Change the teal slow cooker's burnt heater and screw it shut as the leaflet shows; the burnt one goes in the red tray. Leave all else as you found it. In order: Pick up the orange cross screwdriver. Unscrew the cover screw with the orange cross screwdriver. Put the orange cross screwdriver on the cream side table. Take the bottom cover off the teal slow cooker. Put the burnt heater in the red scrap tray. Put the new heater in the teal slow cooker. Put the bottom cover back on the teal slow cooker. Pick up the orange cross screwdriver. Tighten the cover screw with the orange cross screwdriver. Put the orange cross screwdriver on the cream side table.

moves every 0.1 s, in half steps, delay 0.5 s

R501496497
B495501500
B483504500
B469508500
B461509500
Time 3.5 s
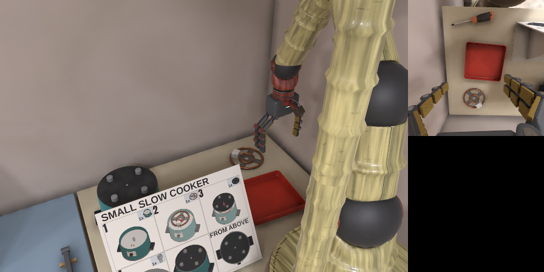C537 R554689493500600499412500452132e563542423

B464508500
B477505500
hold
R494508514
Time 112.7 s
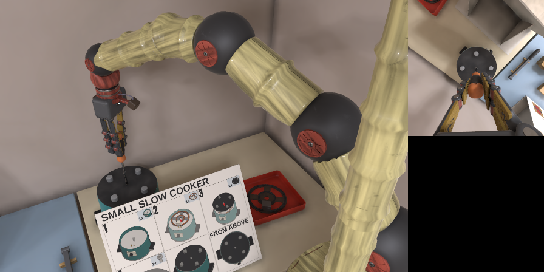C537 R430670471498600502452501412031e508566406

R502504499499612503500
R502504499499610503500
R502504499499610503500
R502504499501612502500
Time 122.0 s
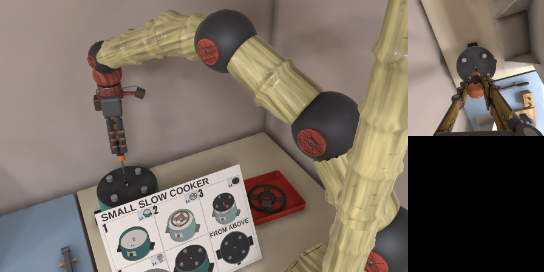C537 R430669471496600499529501404031e509565406

R501498497500390500500
R501506497500428500500
R504512498500478500500
R506510499500540500500
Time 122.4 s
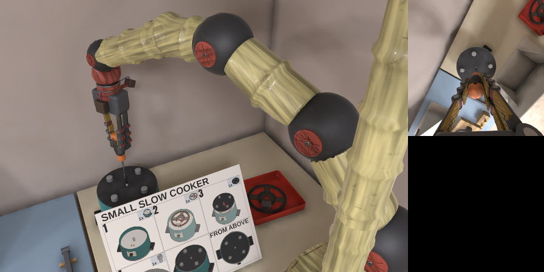C537 R430669472498600497591501458031e508567408

R506506499500588500500
R506506499500614500500
R505504497500620500500
R505504497500620500500
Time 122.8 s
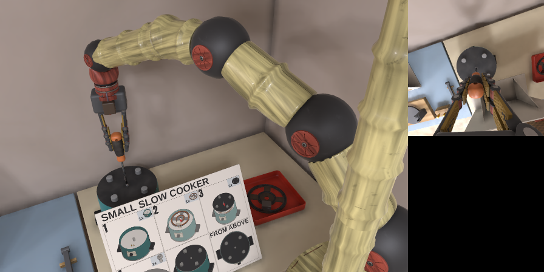C537 R429670472500600496598501519031e507569409

R505504497498620501500
R505504497498620501500
R505504497498620501500
R504504496498620501500
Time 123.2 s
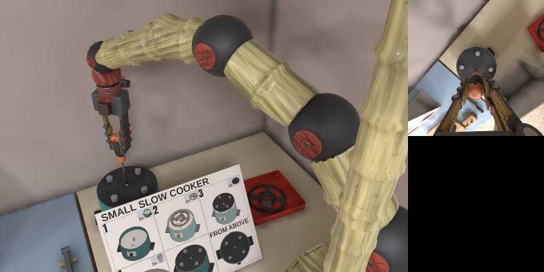C537 R430671472497600497592501460031e508568408

R504504496498622501500
R503504496498622501500
R503504496498620501500
R502504495498620501500
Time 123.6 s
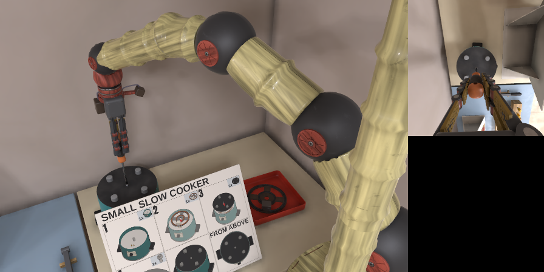C537 R430671471496600500532501405031e509566407

R502504495501620502500
R502504495501620502500
R503504496499620503500
R502504499499620503500
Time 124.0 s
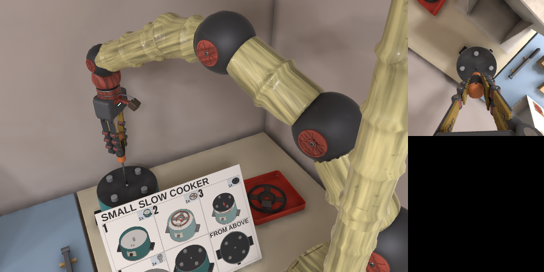C537 R430671471498600503451501413031e509565406

R502504499499620503500
R502504499499620503500
R502504499499620503500
R502504499501620502500
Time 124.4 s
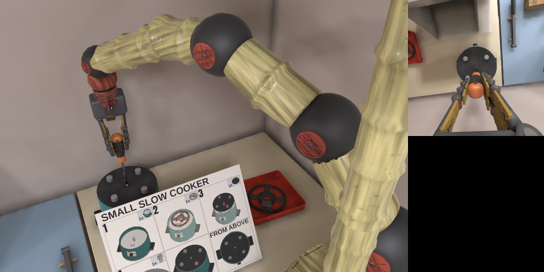C537 R430671470501600504403502478031e507566405

R502504499501620502500
R503502501501620502500
R504502500501614502500
R504502500501574502500
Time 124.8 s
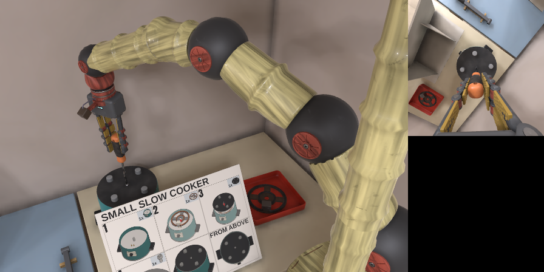C537 R429671471504600502418502557031e506568406

R504502498501532502500
hold
hold
R502494499
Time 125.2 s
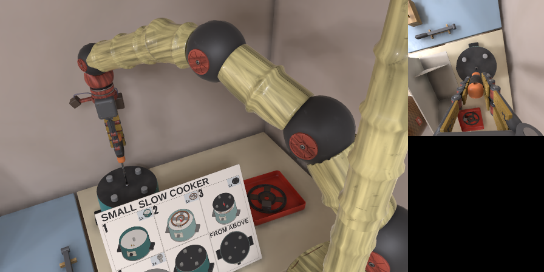C537 R429671471504600499487501599031e505570408

R502488499500492500500
R504486498500454500500
R504488496501412502500
R506492495501388502500
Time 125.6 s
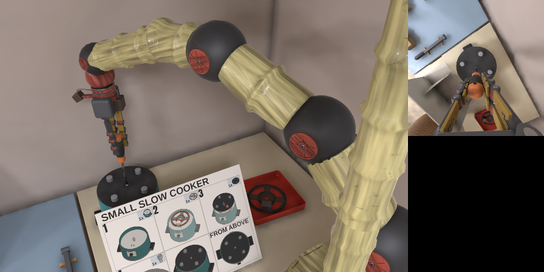C537 R429671471504600498510501600031e505570408

R504494496500382500500
R505496497500382500500
R504496500500382500500
R506496499502382499500
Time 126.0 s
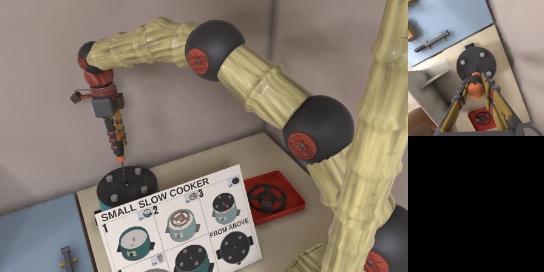C537 R429670471504600499489501599031e505570408

R506496499502382499500
R505496497500382500500
R504494500500382500500
R506496499500382500500
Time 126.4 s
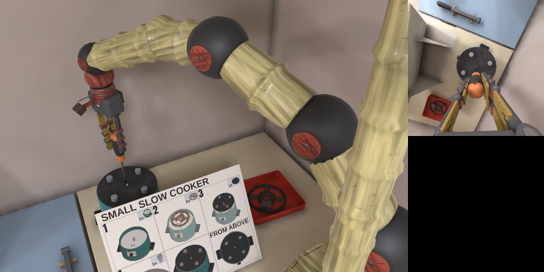C537 R429670470503600502419501559031e506568406

R506496499500382500500
R504494500500382500500
R505494502502382499500
R503496501500382500500
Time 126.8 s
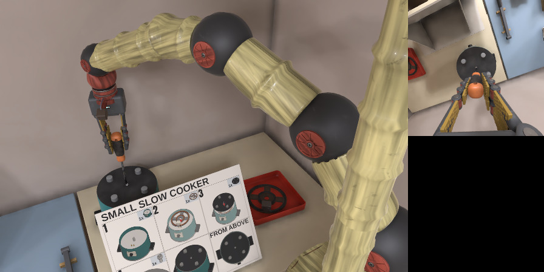C537 R429669470500600504402501480031e508565405

R503496501500382500500
R503496501500382500500
R504496503501382502500
R503496501501382502500
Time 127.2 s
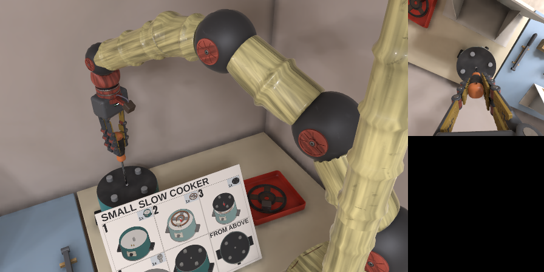C537 R430669471497600503449501414031e509564405

R503496501501382502500
R503496501502382499500
R502496499502382499500
R502494499500380500500
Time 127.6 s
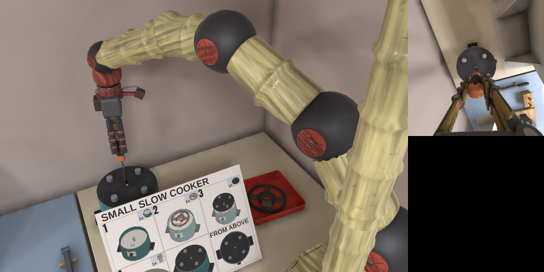C537 R430669471496600500529501404031e509565406

R502498499500388500500
R502504499500428500500
R504512498500480500500
R505508497501542502500
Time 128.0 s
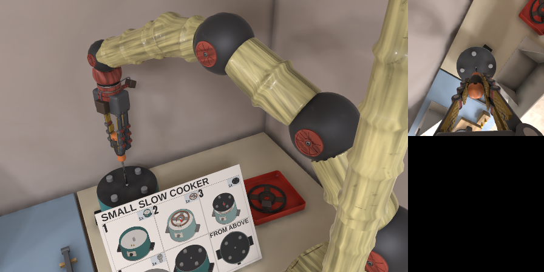C537 R430669472497600497590501457031e509567408

R506506499501588502500
R506506499500614500500
R504504500497620499500
R504504498498620501500
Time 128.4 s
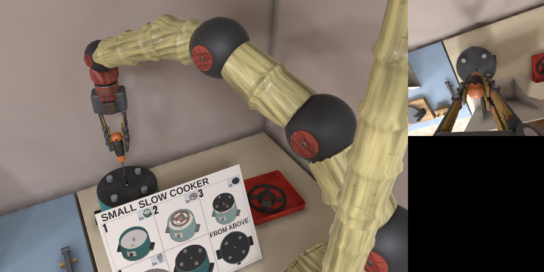C537 R429670472500600496598501519031e507569409

R505504497500620500500
R504504496500620500500
R504504496498620501500
R504504496498620501500
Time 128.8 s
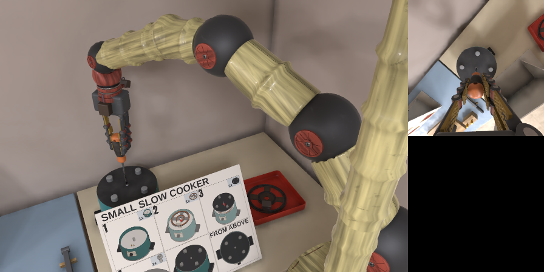C537 R430671472497600497592501460031e508568408

R504504496499620503500
R504504496499620503500
R503504496498620501500
R501504497498620501500
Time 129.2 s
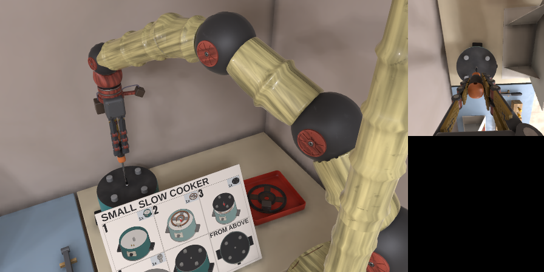C537 R430671471496600500532501405031e509566407

R500504496498618501500
R502504495501618502500
R503504496501620502500
R501504497499620503500
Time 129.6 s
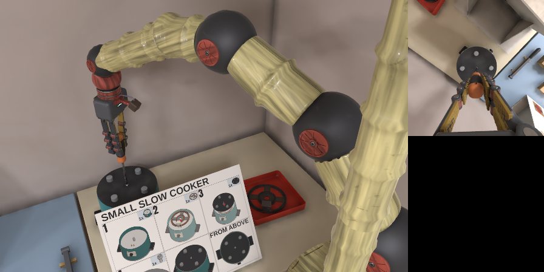C537 R430671471497600503451501413031e509565405

R502504499499620503500
R502502499499620503500
R502502499501620502500
R502502499501620502500
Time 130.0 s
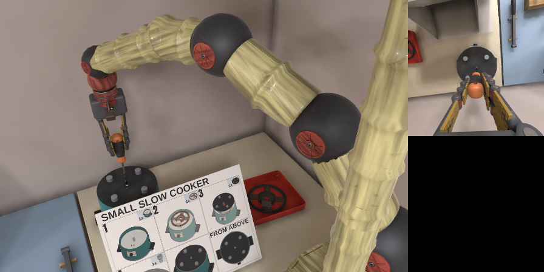C537 R430671470501600504403502477031e507566405

R503502501501620502500
R504502500501620502500
R504502500501612502500
R504502500501574502500
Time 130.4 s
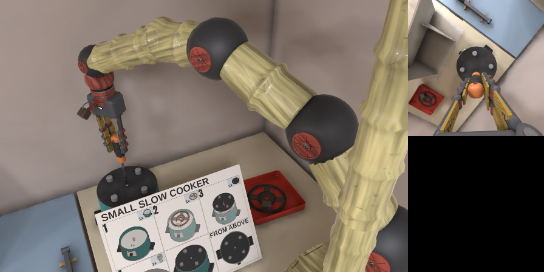C537 R429671471504600502418502557031e506568406

hold
R502502499500506500500
hold
hold
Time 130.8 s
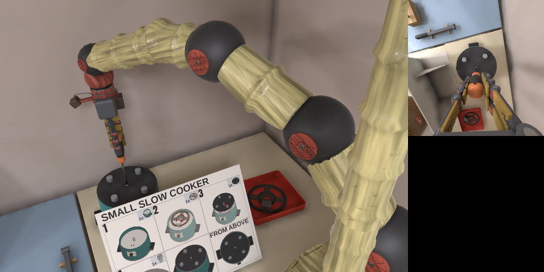C537 R429671471504600499487501599031e505570408

R504494498
R505488497501494502500
R505486497501454502500
R504488496501412502500
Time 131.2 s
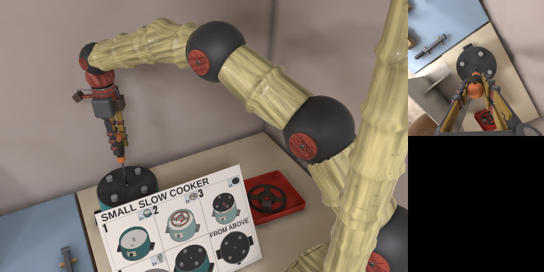C537 R429671471504600498509502600031e505570408

R504492496500388500500
R503496496502382499500
R504496498502382499500
R505496497500382500500
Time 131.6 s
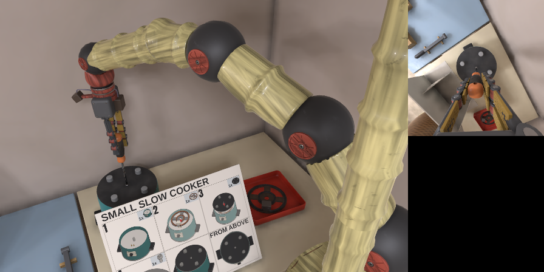C537 R429670471504600498505502600031e505570408

R506494499500382500500
R508496498500382500500
R506496499500382500500
R504494500500382500500
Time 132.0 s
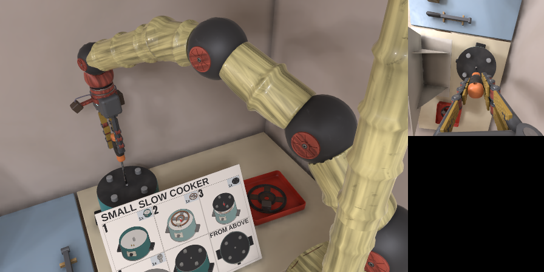C537 R429670471504600502433501574031e506568406

R504496500500382500500
R506496499500382500500
R504496500502382499500
R504494500502382499500
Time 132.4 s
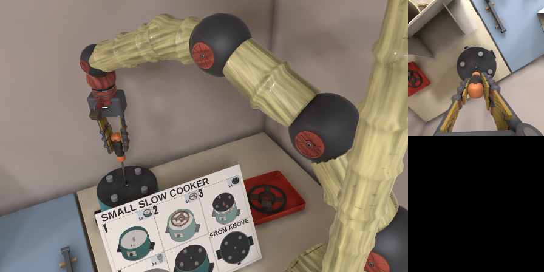C537 R430670470501600504400501501031e507566405

R504496500500382500500
R503494501500382500500
R504496503500382500500
R504496503501382502500
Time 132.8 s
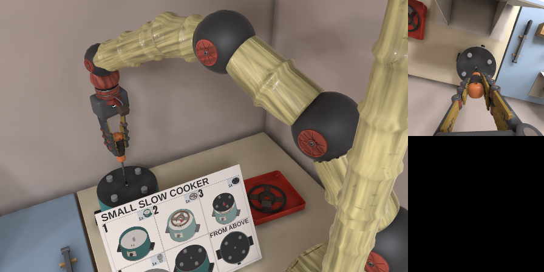C537 R430670471498600503432501426031e509565405

R503496501501382502500
R502496499500382500500
R502496499502382499500
R502496499500382500500
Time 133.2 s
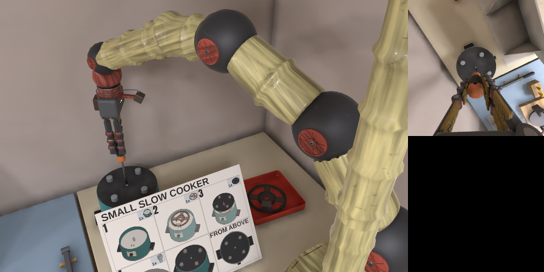C537 R430670471496600501509501400031e509565406

R502494499501382502500
R502498499500388500500
R502504499500428500500
R504512498500478500500
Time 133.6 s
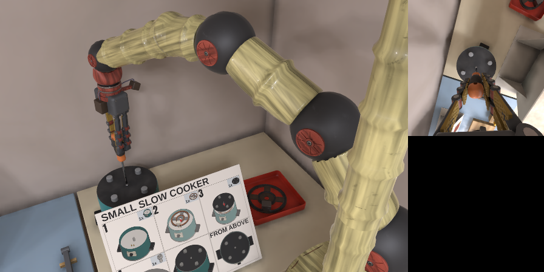C537 R430670471497600497580501440031e509566407

R504510500501542502500
R506506499501588502500
R506506499500614500500
R506504499500620500500
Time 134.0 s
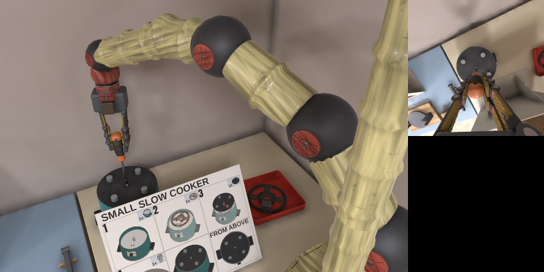C537 R429670472500600496599501515031e507568409

R505504497498620501500
R505504497500620500500
R504504496500620500500
R504504496498620501500
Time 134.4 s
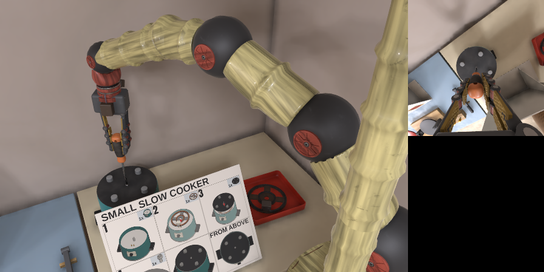C537 R430671471498600497598502480031e507568409

R505504497498620501500
R504504496498620501500
R503504496498620501500
R503504496498620501500
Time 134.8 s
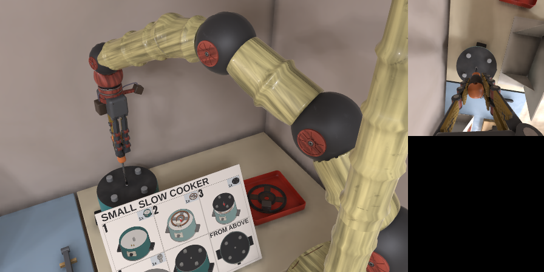C537 R430671471496600499551502414031e509566407

R503504496498620501500
R502504495500620500500
R502504495501620502500
R503504496499620503500
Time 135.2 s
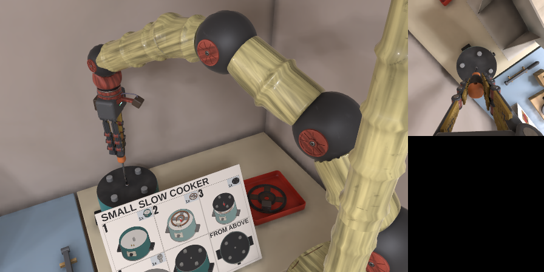C537 R430671471497600503470501405031e509565406

R504504498499620503500
R502504499499620503500
R502504499499620503500
R502504499499620503500
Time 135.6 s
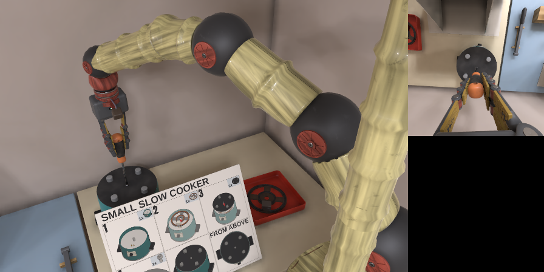C537 R430671471500600504409502458031e508566405

R502502499501620502500
R502502499501620502500
R503502501501620502500
R503502501499612503500
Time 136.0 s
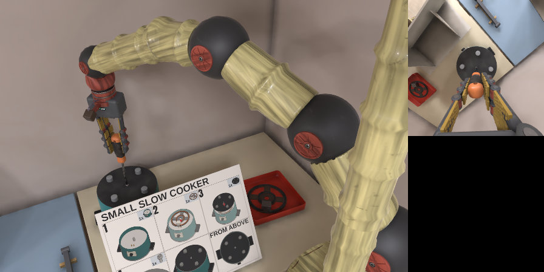C537 R429671471503600503408502539031e506567406

R504502500501574502500
hold
R503502496501506502500
hold
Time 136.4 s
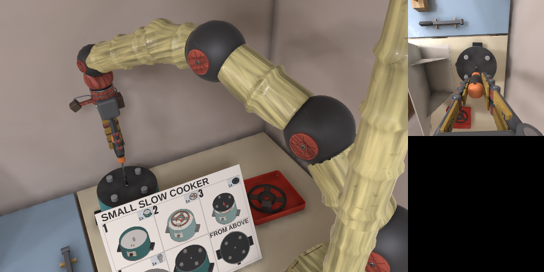C537 R429671471505600500467501594031e505570407

hold
R502494499
R504488498500494500500
R504486498500454500500
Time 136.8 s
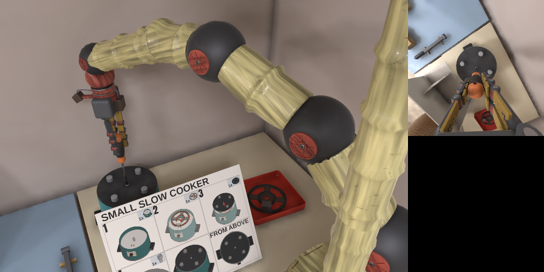C537 R429671471504600498509501600031e505570408

R504488496501412502500
R504492496501388502500
R504494496502382499500
R505496497502382499500
R505498497500382500500
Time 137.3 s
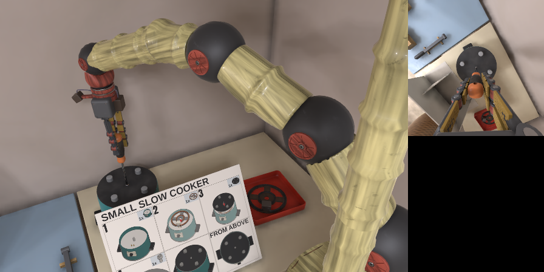C537 R429671471504600498508502600031e505570408

R506496499500382500500
R506496499500382500500
R506494499500382500500
R506494499502382499500
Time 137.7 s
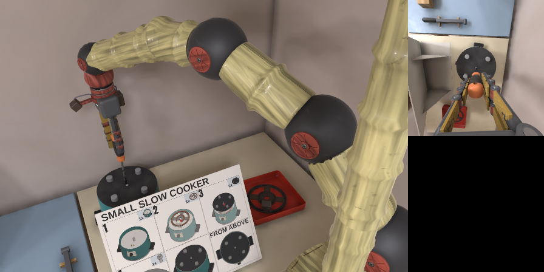C537 R429670471504600502441501581031e506568406

R504496500502382499500
R504496500500382500500
R504496500500382500500
R505496502500382500500
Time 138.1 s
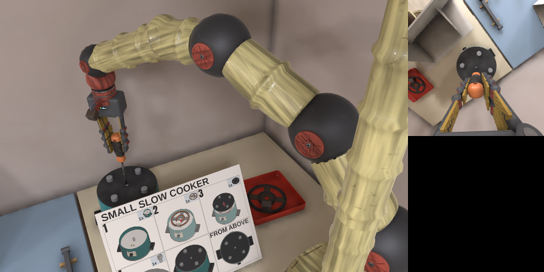C537 R429670470501600504401501511031e507566405

R504496500500382500500
R503494501500382500500
R503494501502382499500
R504496503501382502500
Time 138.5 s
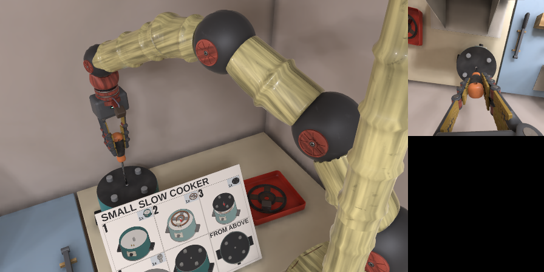C537 R430670470498600504425501434031e509564405

R503496501500382500500
R503496501500382500500
R502496499500382500500
R502496499501382502500
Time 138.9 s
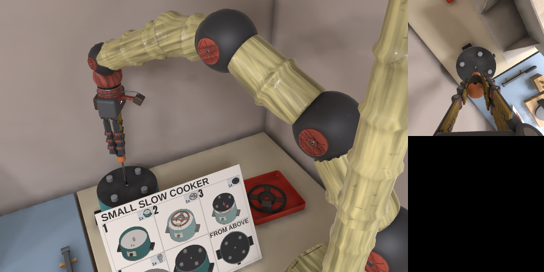C537 R430670471496600501498501400031e510565406

R502496499501382502500
R502498499501388502500
R502504499500428500500
R504510498500478500500
